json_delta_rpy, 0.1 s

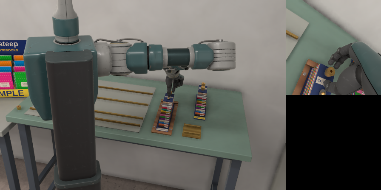R 372 -487 80, 0 -1 -100, 83 -56 0, 33, tips 15 23 124, 24 71 126, 6 70 125, -10 41 66, -22 39 59. Base. Camera -854 7 768, 84 -24 -48, -25 -97 4

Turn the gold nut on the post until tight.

{"arm": {"position": {"x": 0.3, "y": 0.7, "z": -0.6}}}
